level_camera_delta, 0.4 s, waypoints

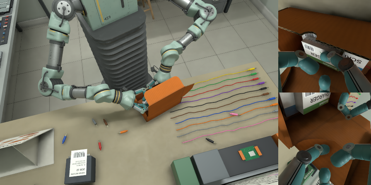R -7 811 385, 87 49 -3, 49 -87 -2, 10, tips 0 2 146, 16 10 108, -16 9 108. L 44 886 479, -25 83 -50, 38 56 74, 9, tips 0 -1 146, 16 -10 108, -16 -9 108. Base. Camera 944, -6 87 49, 100 7 0

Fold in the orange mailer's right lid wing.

R528503486501543504499t500499501i501499500m500500500 L501512503502500500517t500527509i500500500m500500500 B500500500
